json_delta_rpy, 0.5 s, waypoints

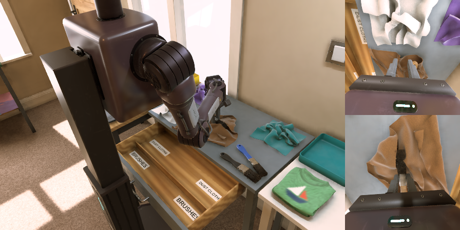R 472 7 843, 6 0 -100, -100 0 -6, 21. L 418 149 887, 10 -18 -98, 99 0 10, 28. Base. Camera -241 -683 1613, 45 67 -59, 78 -61 -10

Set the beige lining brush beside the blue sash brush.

{"right": {"position": {"x": -7.1, "y": -13.3, "z": 22.9}, "rotation": {"roll": 0.0, "pitch": -2.6, "yaw": 0.1}, "grip": 0.17}, "left": {"position": {"x": 0.2, "y": 0.1, "z": -0.1}}, "base": {"forward": 0.1, "left": 0.0, "turn_left": 0.0}}
